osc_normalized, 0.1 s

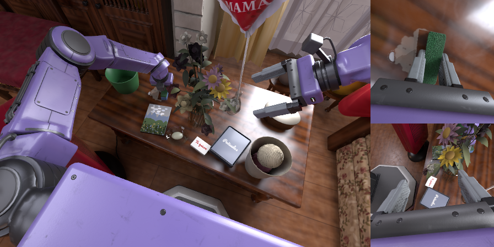R 436 -63 731, -11 74 -67, 97 22 9, 94. L 618 300 394, 24 5 -97, 21 -98 1, 29. Camera 110 20 1102, 45 16 -88, 33 -95 0

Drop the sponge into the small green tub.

[0.001, 0.007, 0.000, 0.000, 0.000, 0.002, -1.00, -0.028, 0.071, 0.000, 0.000, 0.000, 0.002, 0.59]
